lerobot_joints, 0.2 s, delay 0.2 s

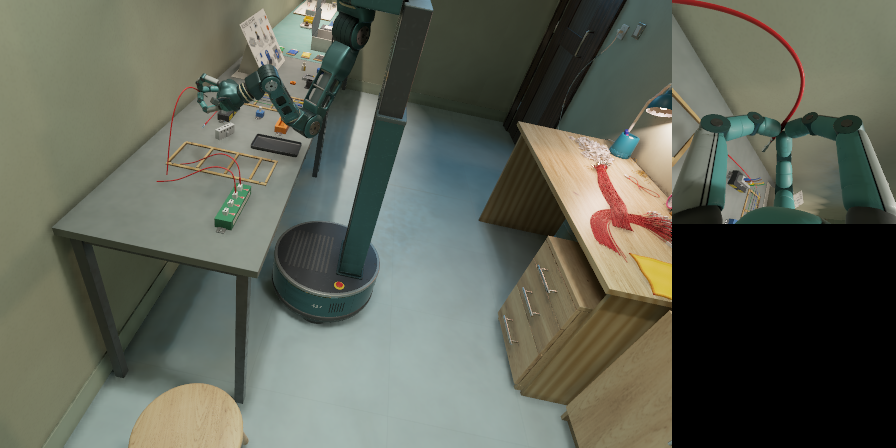R joints -53 21 122 -28 -96 70, 512 264 1074, 97 -22 -13, -3 -61 79, 5, tips 0 -13 136, 9 5 135, -7 4 136. Torso joints 645. Base. Camera -4 1475 1620, 0 -78 -62, -98 -13 16
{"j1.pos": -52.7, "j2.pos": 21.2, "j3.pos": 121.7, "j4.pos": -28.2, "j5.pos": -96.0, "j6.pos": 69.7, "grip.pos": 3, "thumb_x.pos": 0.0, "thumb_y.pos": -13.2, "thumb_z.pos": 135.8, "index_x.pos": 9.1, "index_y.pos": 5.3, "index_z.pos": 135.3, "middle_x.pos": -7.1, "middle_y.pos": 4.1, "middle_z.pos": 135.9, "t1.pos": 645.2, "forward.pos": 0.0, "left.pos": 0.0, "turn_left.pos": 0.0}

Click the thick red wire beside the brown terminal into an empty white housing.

{"j1.pos": -62.1, "j2.pos": 31.3, "j3.pos": 113.8, "j4.pos": -25.2, "j5.pos": -94.4, "j6.pos": 91.1, "grip.pos": 0, "thumb_x.pos": 0.0, "thumb_y.pos": -10.7, "thumb_z.pos": 134.8, "index_x.pos": 7.0, "index_y.pos": 4.4, "index_z.pos": 133.7, "middle_x.pos": -4.4, "middle_y.pos": 2.5, "middle_z.pos": 133.6, "t1.pos": 645.2, "forward.pos": 0.0, "left.pos": 0.0, "turn_left.pos": 0.0}
